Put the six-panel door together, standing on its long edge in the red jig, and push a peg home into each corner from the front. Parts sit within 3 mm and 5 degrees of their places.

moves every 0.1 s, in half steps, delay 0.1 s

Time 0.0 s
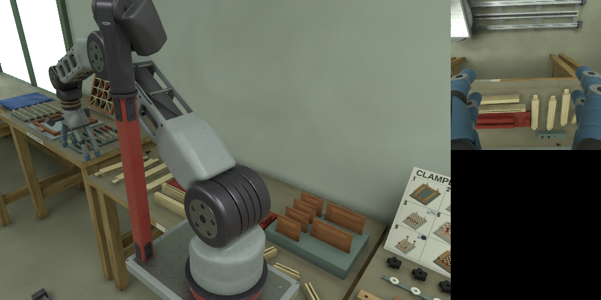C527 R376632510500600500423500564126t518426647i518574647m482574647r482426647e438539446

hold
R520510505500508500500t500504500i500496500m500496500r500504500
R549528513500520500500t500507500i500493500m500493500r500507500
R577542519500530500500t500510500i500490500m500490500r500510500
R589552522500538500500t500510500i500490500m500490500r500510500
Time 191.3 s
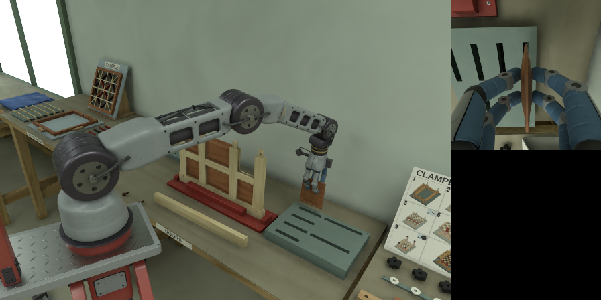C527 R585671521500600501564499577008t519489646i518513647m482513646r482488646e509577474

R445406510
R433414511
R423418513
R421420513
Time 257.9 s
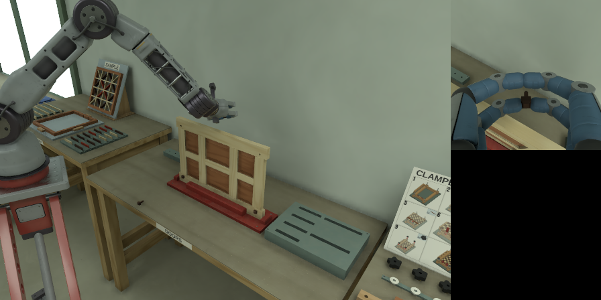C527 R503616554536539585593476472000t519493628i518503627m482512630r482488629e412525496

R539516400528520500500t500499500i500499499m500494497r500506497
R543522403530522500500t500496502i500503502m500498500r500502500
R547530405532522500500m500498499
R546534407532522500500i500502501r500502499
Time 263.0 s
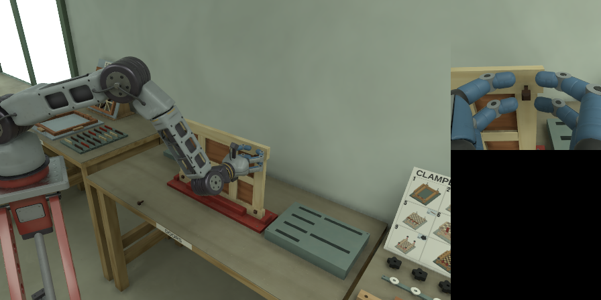C527 R527638514564499577577500436021t518481630i518519630m482518631r482482630e433561474

hold
Rt500503500i500497500m500497500r500503500
Rt500505500i500495500m500495500r500505500
Ri500495500m500495500
Rt500504500i500495500m500495500r500505500
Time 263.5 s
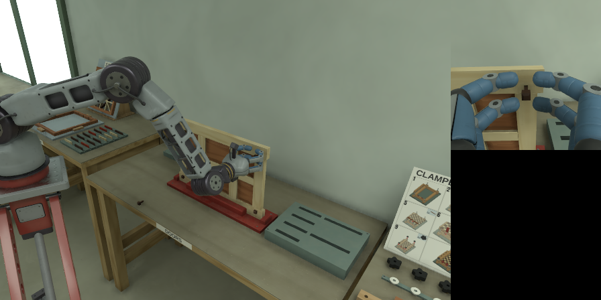C527 R527638514564499577577500436014t519485630i518515630m482515631r482485630e433561474

Rt500503500i500495500m500495500r500505500
Rt500503500i500495500m500495500r500505500
Rt500503500i500495500m500495500r500505500
R500500502t500504500i500495500m500495500r500505500
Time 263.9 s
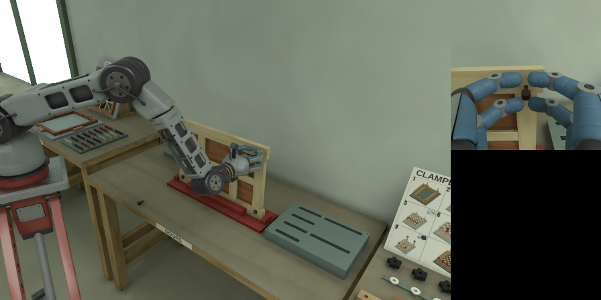C527 R527638514564499577577500436003t519489631i518509631m482509631r482491631e433561474

R507500511t500504500i500495500m500495500r500505500
R517500519t500504500
R520500525t500502500i500499500m500499499r500501499
R520500525t500502498i500496497m500495497r500505497
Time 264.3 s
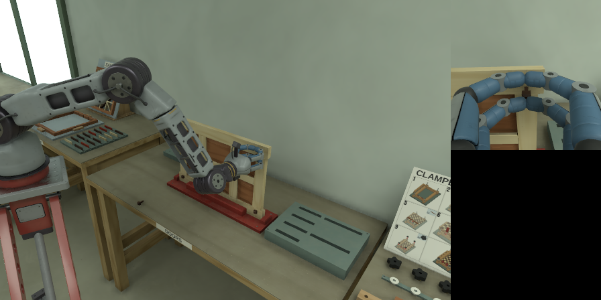C527 R529638517564499577577500436000t519493631i518506631m482506632r482493631e433563477

R522500528i500495497
R522500528m500495498
R524500530t500502499
R522500530
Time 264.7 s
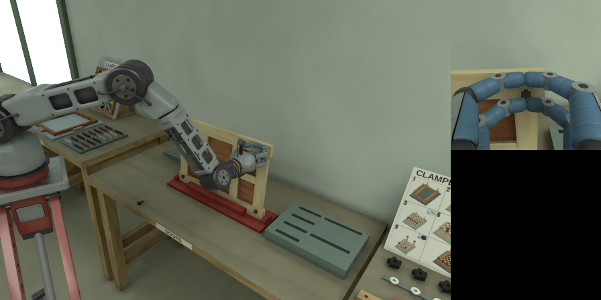C527 R533638521564499577577500436000t519492630i518505630m482506630r482494630e434564479

R517500521m500496499r500504499
R507500511t500502499i500497498
R494500498r500504500
R483502483m500497500
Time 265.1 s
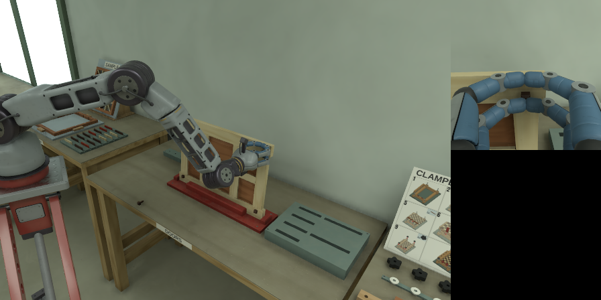C527 R534638523564500577577500436000t519492630i518505630m482506630r482494630e435565480

R481502479m500497499r500503499
R483500479
R481500479t500501499
R482500477
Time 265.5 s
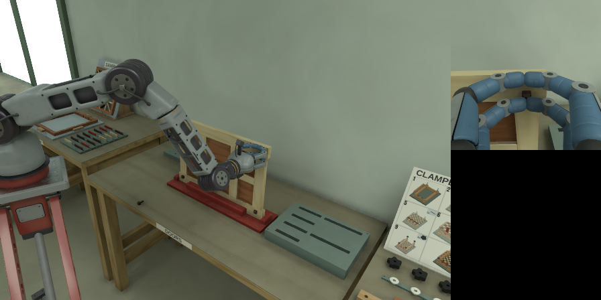C527 R530638518564499577577500436000t519492630i518505630m482506631r482494630e434563477

R489500485
Rm500497498
Rr500502498
hold
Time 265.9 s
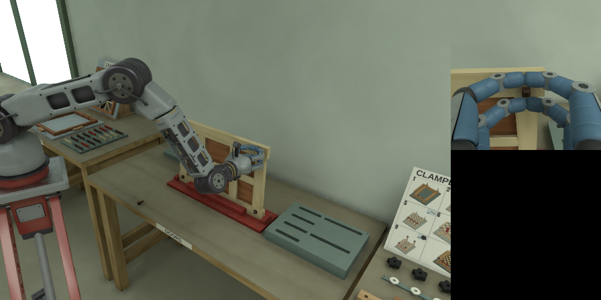C527 R529638516564499577577500436000t519492630i518505630m482506630r482494630e433562476

hold
Rt500501499i500498499m500498499r500502499
Rt500496500i500504500m500504500r500497500
R500498500t500487501i500515501m500515501r500486501
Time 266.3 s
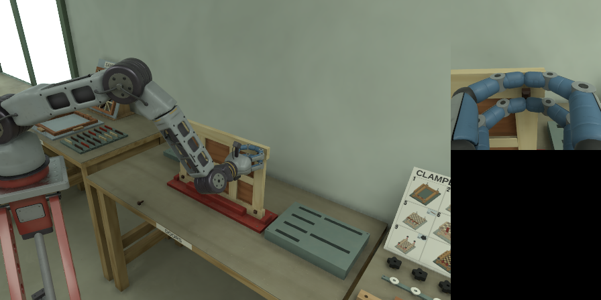C527 R529638516564499577577500436000t519491630i518505630m482507630r482493630e433563476

Rt500483500i500521500m500521500r500480500
Rt500486500i500518500r500483500
Ri500510500r500490500
hold
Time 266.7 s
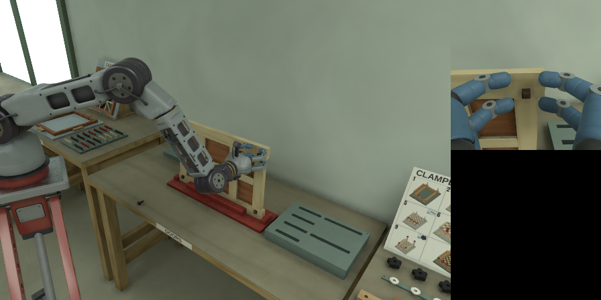C527 R529638516564499577577500436035t519474631i518525631m482526630r482474630e433562476

Rm500501500r500499500
hold
Rt500501500m500499500
R498496498r500501500
R494476494
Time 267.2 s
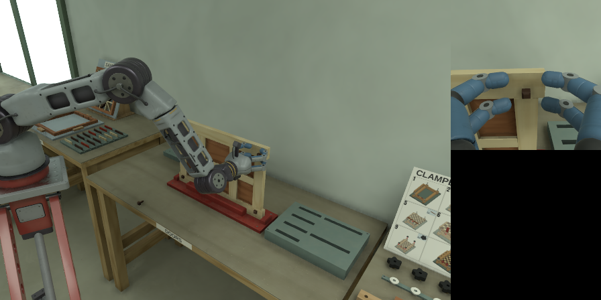C527 R529638516564499577577500436036t519474631i518526631m482527630r482473630e433562476

R489456491496496498500
R470456496484484493500
R452472501473472490500
R445498508465464486500
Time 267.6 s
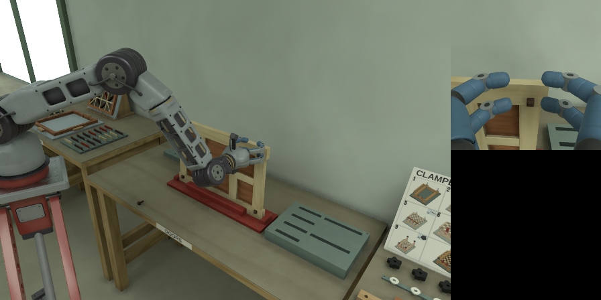C527 R524630516558503581581493442036t519474631i518526631m482526630r482474630e431556475

R445522516463458481500
R444536520463456481500
R444538520465454482500
R442538522463454481500
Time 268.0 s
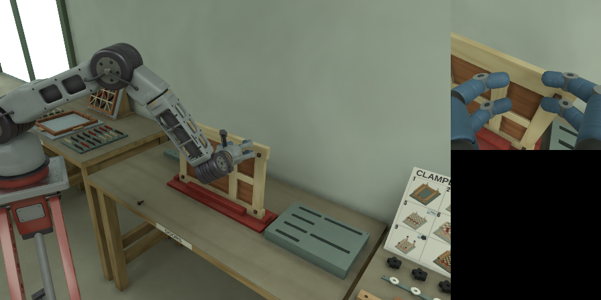C527 R510636520530522593592468478036t519474631i518526631m482526630r482474630e429552473

R438540524463454483500
R432538525461456485500
R430542527459456485500
R424542527457458485500
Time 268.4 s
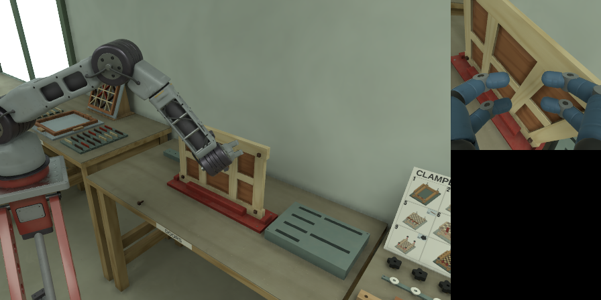C527 R495646525505546589588456518036t519474631i518526631m482526630r482474630e428548478

R420546529457460487500
R420544529457458485500
R422544527459456483500
R424542527461456483500
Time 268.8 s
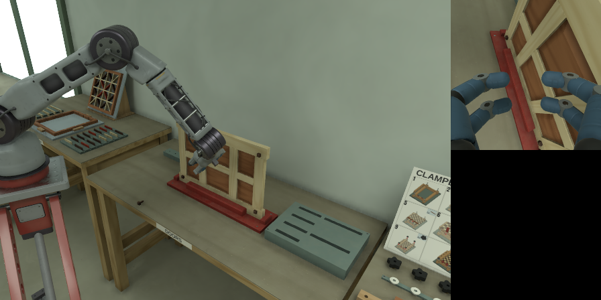C527 R478656531487571569571458556036t519474631i518526631m482526630r482474630e424540488

R426542527463456483500
R426542527467452482500
R424544523469450480500
R424544523471450480500
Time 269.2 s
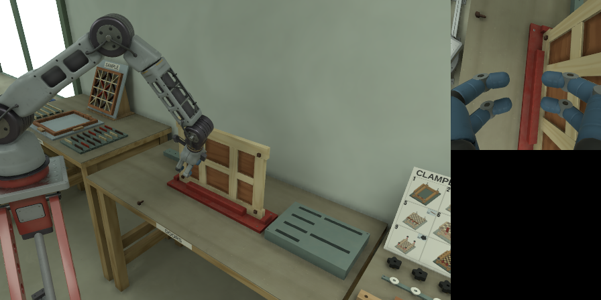C527 R462666535479588543541468585036t519474631i518526631m482526630r482474630e419535501

R424544523473450482500
R422546521475450480500
R421546517477448480500
R419548515479446481500
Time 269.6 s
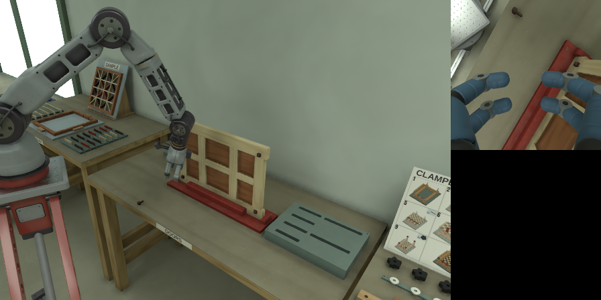C527 R448675539480596522508480598036t519474631i518526631m482526630r482474630e416533511

R419552515483444481500
R415554512487444483500
R411556510489444485500
R407558510493444485500
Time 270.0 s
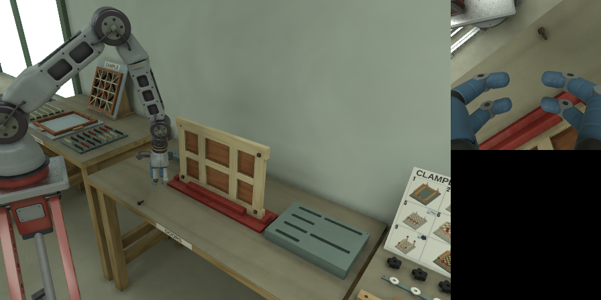C527 R428687541490599502461494592036t519474631i518526631m482526630r482474630e410534528

R411556508497446486500
R433544506499458490500
R458528501498472494500
R470522502500480496500
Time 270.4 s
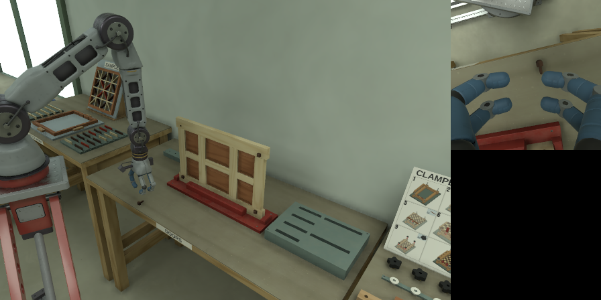C527 R414697542497600498434499575036t519474631i518526631m482526630r482474630e408540539

R470520502502482498500
R470522504502482498500
R472522502502484498500
R478534501502488498500
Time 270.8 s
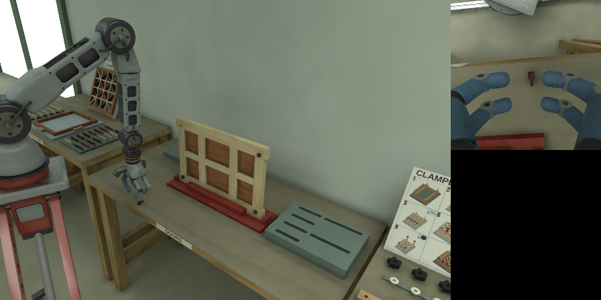C527 R408701543499600499425500566036t519474631i518526631m482526630r482474630e408544544

R486546499502492500500
R494536500
hold
R500502500
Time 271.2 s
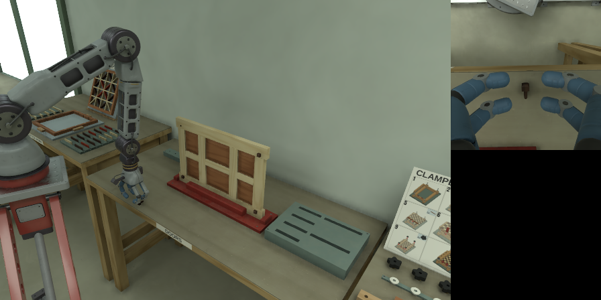C527 R406708543499600500423499563036t519474631i518526631m482526630r482474630e410551547

hold
R500502500t500501500i500498500m500499500r500501500
R500514500t500504500i500495500m500495500r500505500
R500530500t500504500i500495500
R500540500t500504500i500495500m500495500r500505500
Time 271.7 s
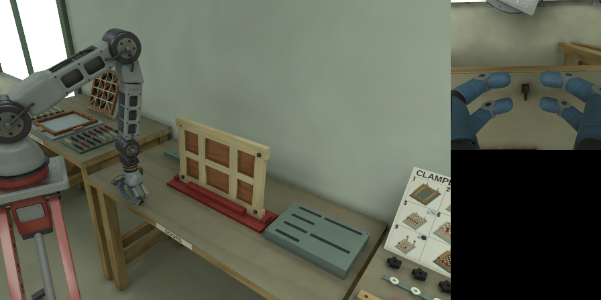C527 R406710543499600500423499563031t519476631i518524631m482524630r482476630e411552547

R502542500i500495500m500495500r500505500
R500534500t500502500i500495500m500495500r500505500
R500522500t500503500i500495500m500495500r500505500
R500510500t500503500i500495500m500495500r500505500
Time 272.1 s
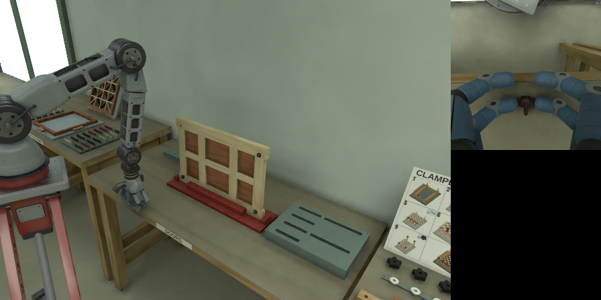C527 R406718543499600500423499563022t519480631i518518631m482518630r482482630e414561549

Rt500504500i500495500m500495500r500505500
Rt500504500i500495500m500495500r500505500
Rt500504500i500495500m500495500r500505500
Rt500504500i500495500m500501500r500499500
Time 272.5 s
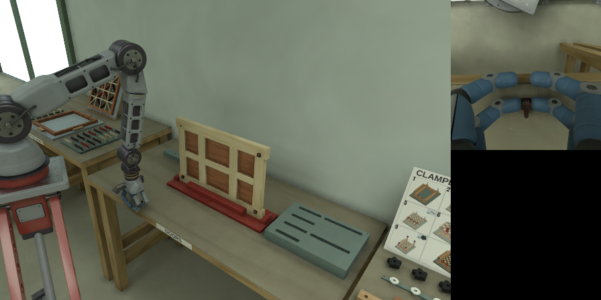C527 R406718543499600500423499563010t519485631i518511631m482513631r482487631e414562549

Rt500504500i500495500m500501500r500499500
Rt500504500i500495500
Rt500505500i500496500
Rt500505500
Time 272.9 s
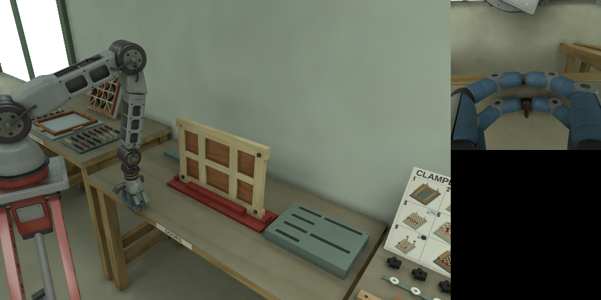C527 R406718543499600500423499563000t519490631i518506631m482514631r482486631e414562549

Rt500504500
Rt500504500
Rt500501498i500496497m500497498r500503498
Rm500496498r500504498
Rt500501498i500494497m500495498r500505498
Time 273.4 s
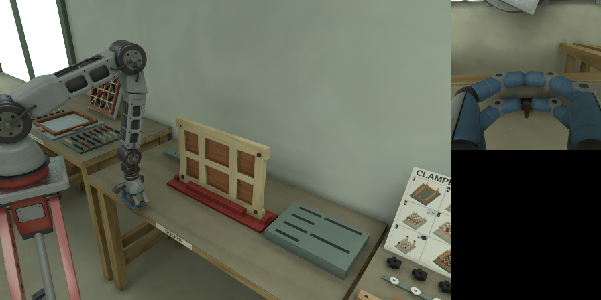C527 R406719543499600500423499563000t519493631i518505631m482513630r482487630e414562549

Ri500495498m500496499r500504499
R500482500
R500450500
R506422504498500500500
R515408513498500502500
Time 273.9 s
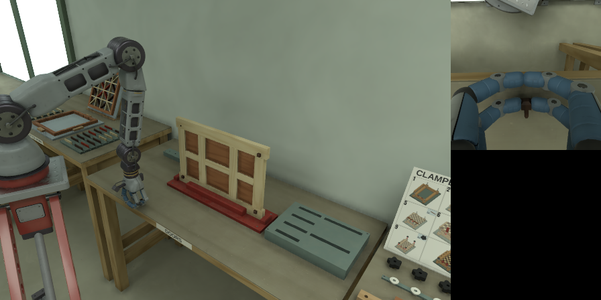C527 R406712543499600500423500563000t519492631i518504631m482513631r482487630e411552547

R528404524496500504500i500497498
R542408533493500508500
R549412539
R551412542498500504500
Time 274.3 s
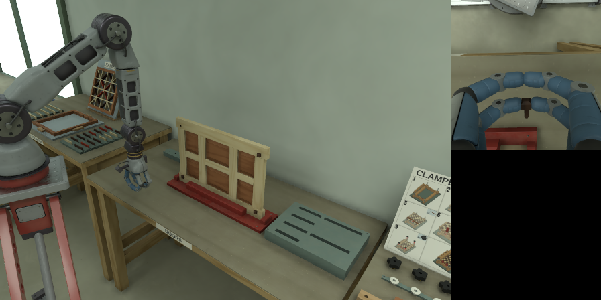C527 R411694547497600498423499563000t519492631i518504631m482513631r482487630e404538543

R547412539t500501498
R547412541502500498500i500497498
R545412539504500494500t500501499
R544410537505500492500
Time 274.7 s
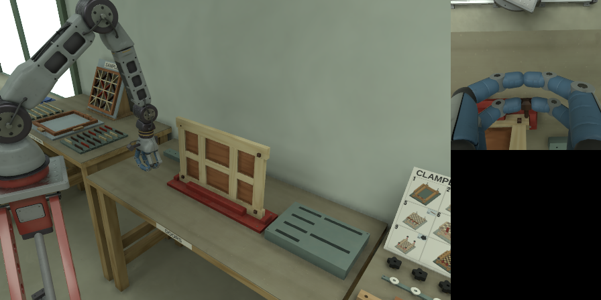C527 R422676556496600497423499563000t519491630i518504630m482513631r482487630e396525537

R544410537505500492500
R544408537504500494500
R542408533
R542406531
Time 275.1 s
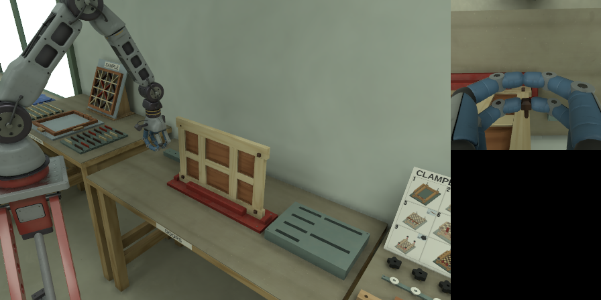C527 R432654565501600501423500563000t519491630i518504630m482513631r482487630e386514530

R544422535500500502500
R545450541
R541488539498502502500
R530522530
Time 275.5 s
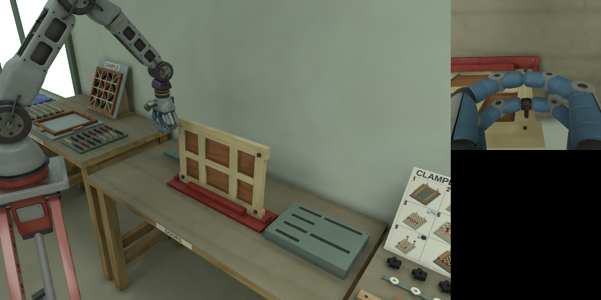C527 R441640572500600501423500563000t519491630i518504630m482513631r482487630e387514530

R517534519
R507520511
hold
hold
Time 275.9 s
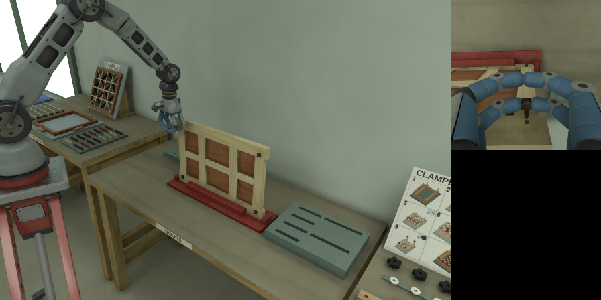C527 R445644576500600500423500564000t519491630i518504630m482513631r482487630e390518533

hold
R504500504502498500500
R509500511i500498498
R511500513
R509500513
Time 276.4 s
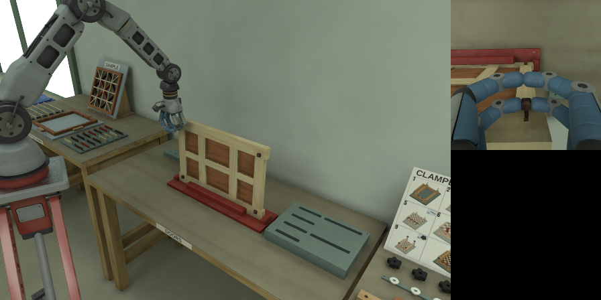C527 R446644577500600501423499563000t519491630i518504630m482513631r482487630e391519534

R511500513i500498499
R509500513
R506500506
hold
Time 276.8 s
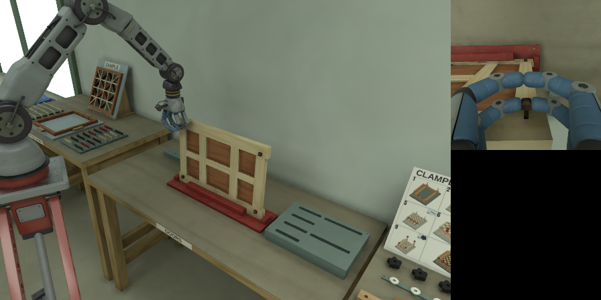C527 R448644580500600501423499563000t519491630i518504630m482513631r482487630e391520535

R498500496
R494500494
R491500489
R493500491
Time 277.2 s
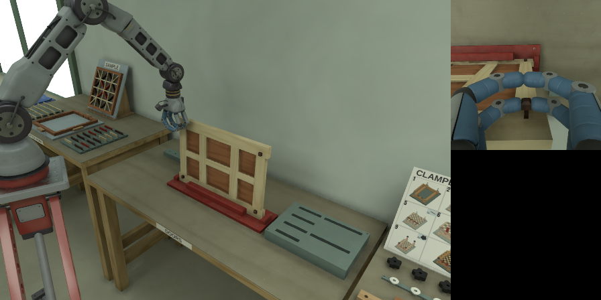C527 R447644579500600501423499563000t519491630i518504630m482513631r482487630e391519534

R494500494
hold
R500500500
hold
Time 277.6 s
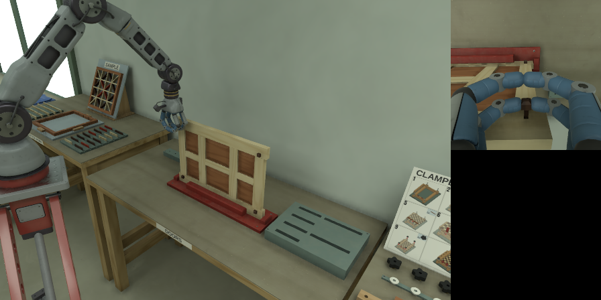C527 R446644578500600501423499563000t519491630i518504630m482513631r482487630e391519534

hold
hold
Rt500500499i500499499r500503498
Rt500496500i500506500m500500499r500500499
Rt500491501i500513501m500504500r500496500
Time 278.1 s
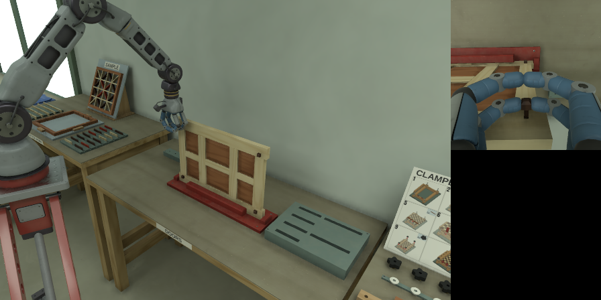C527 R446644578500600501423499563000t519491630i518505630m482513631r482487630e391519534

Rt500490501i500514501m500505500r500495500
Rt500494500m500505500r500495500
Ri500504500m500503500r500497500
Rm500501500r500499500
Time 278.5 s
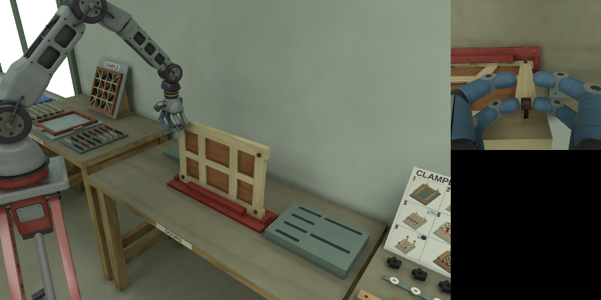C527 R446644578500600501423499563020t519481631i518518631m482517631r482483630e391519534

hold
Rt500501500
hold
R498500496
R493500491
R489502487504500494500
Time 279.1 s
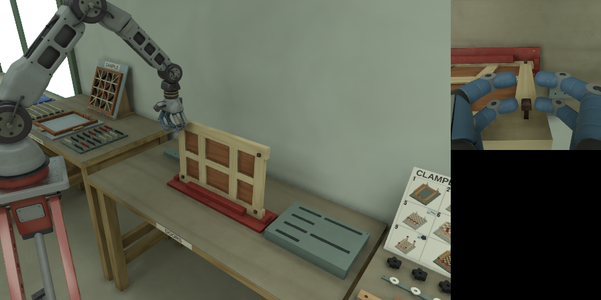C527 R446644577500600501423499563020t519482630i518519631m482518631r482482630e390518534

R483504481511498483500
R483504481518496471500
R491504491525494460500
R498506500531492456500
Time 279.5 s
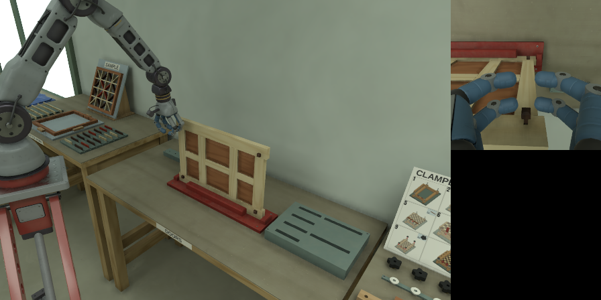C527 R444645574519597513422507562020t519482630i518519631m482518631r482482630e384512529

R500504502535492458500
R504504502539494461500
R504504504541494463500
R502506504542494467500
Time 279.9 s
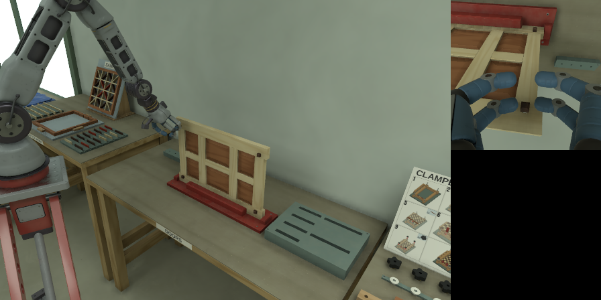C527 R445646576544581539422514561020t519482630i518519631m482518631r482482630e383510527

R504506502544496471500
R504506502546498475500
R504506504550498475500
R504506504550498477500
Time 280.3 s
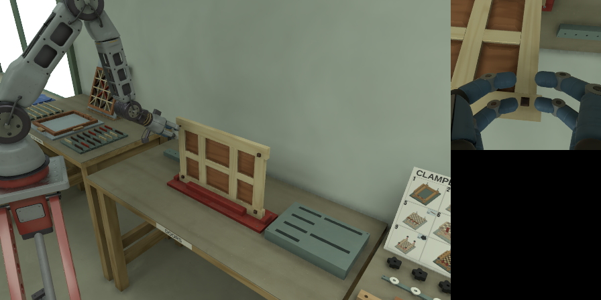C527 R445646577555559559423510563020t519482630i518519631m482518631r482482630e391516528

R506506502547500481500
R504504502537500486500
R502502502521500491500
hold
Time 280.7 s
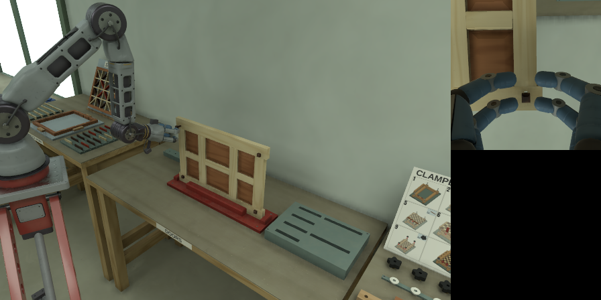C527 R446647578560533573423501564020t519482630i518519631m482518631r482482630e406531531

hold
R502502500
Rt500503500i500496500m500497500r500503500
R502500502t500505500i500495500m500495500r500505500
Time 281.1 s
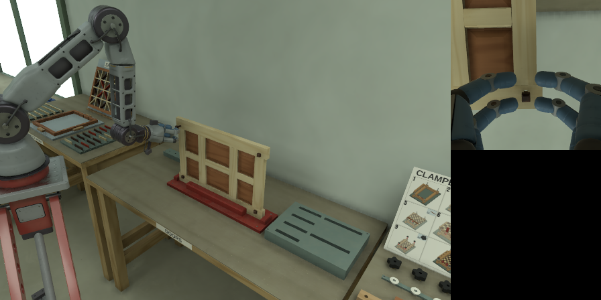C527 R446647578561531573423500564020t519482630i518518631m482518630r482482630e407533532

R504498504i500495500m500495500
Rt500503500i500495500m500495500r500505500
R502500502t500503500i500495500m500495500r500505500
R502500502i500495500m500495500r500505500
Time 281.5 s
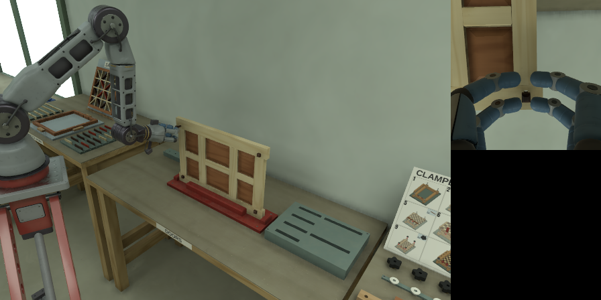C527 R447646578561531573423500564008t519488630i518512631m482512631r482488630e407533532

Rt500503500i500495500m500495500r500505500
Rt500503500i500495500m500495500r500505500
R504500506t500504500i500495500m500495500r500505500
R513500515t500504500
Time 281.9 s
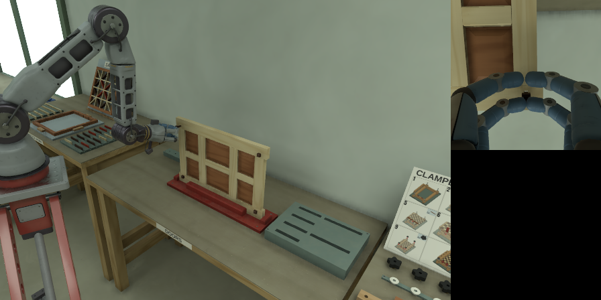C527 R447646578561531573423500564000t519491630i518507631m482507631r482493631e407533532

R518500523t500504500
R520498525t500501499i500496498m500496498r500504498
R520500525t500502498i500495497m500495497r500505497
R522500526m500495497
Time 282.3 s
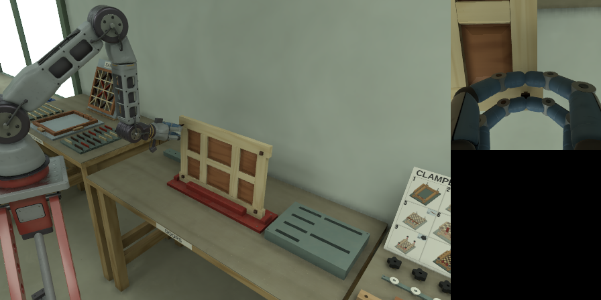C527 R451646584561531573423501564000t519493631i518505631m482506631r482494631e406533534

R522500528m500495498r500505498
R524500528
R520502523m500496499r500504499
Rm500496499
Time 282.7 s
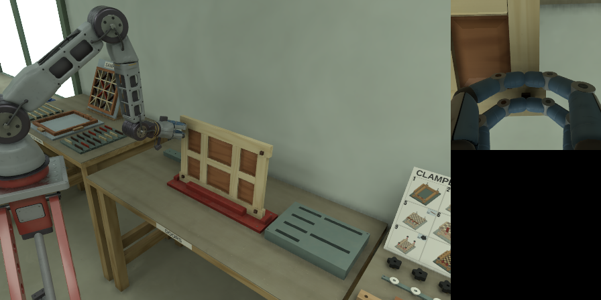C527 R455646588561530573423500564000t519493631i518505631m482506630r482494630e406534535

R502502502t500502499
R489502487r500503500
R481502479t500501499m500497499r500503499
R482502477i500497498
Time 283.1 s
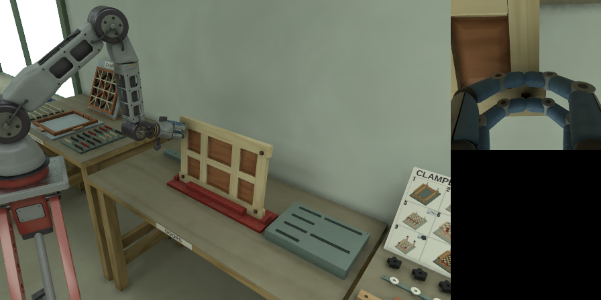C527 R453646586561530573423500564000t519493631i518505631m482506630r482494630e406533535

R483502479
R482500477r500503498
R485500481i500497498m500497498
R493500489
